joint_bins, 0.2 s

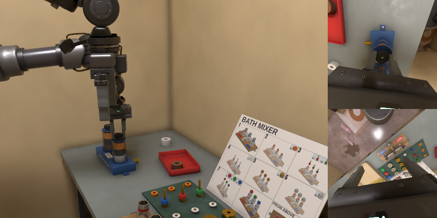R joints 144 -4 -139 90 -35 54 -173, 524 -50 427, 0 0 -100, 0 100 0, 110. L joints 97 4 110 92 69 6 -82, 472 535 150, 0 0 -100, -97 -23 0, 32. Torso joints 844. Base. Camera 630 -770 623, 2 96 -27, 100 -3 -2

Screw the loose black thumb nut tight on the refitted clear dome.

128 128 128 128 128 128 128 255 127 128 127 128 129 127 43 64 129 128 128 128
